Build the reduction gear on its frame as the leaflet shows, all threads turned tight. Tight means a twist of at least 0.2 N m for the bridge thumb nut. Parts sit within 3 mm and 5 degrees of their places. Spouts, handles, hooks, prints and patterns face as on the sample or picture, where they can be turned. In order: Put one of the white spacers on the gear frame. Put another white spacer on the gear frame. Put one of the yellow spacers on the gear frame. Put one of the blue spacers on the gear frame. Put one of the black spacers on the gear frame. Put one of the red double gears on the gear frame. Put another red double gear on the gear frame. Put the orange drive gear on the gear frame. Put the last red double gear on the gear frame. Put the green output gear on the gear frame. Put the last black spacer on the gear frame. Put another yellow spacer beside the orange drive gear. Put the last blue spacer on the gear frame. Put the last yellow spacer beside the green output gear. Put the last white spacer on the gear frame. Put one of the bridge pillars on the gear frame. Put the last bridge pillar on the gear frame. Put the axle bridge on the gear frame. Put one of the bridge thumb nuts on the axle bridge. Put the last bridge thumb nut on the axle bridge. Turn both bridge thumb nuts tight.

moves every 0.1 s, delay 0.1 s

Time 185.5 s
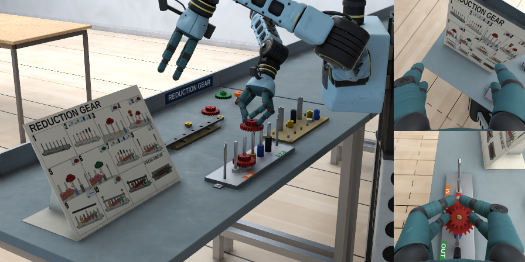C520 R540646683466577446416500554003t519488627i519507625m481523630r481476630e558581786 L486584597453588501502500600112t519566631i519434631m481434631r481566631e578569578

hold
hold
R502500502i500501500
R502502503499499499500
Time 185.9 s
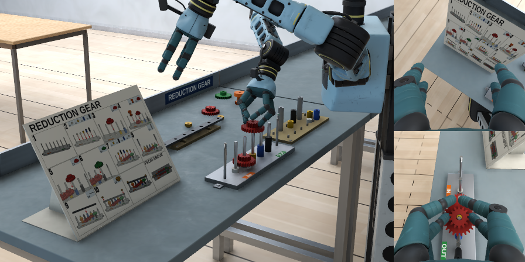C520 R540646683466577446415500553002t519488627i519506625m481523630r481476630e557581786 L486584597453588501502500600112t519566631i519434631m481434631r481566631e578569578

R503505503
R502509502
R502513502
R501518501i500499500
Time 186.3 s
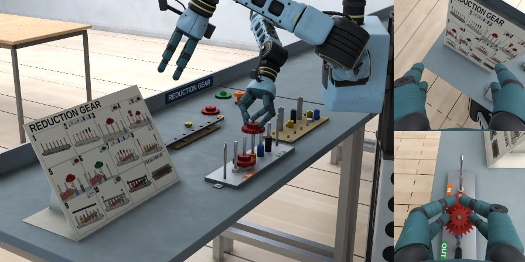C520 R540648683467577445415501552003t519488627i519507625m481523630r481476630e558583787 L486584597453588501502500600112t519566631i519434631m481434631r481566631e578569578

R501526501e495516496
R501531501
R501528501
R501521501
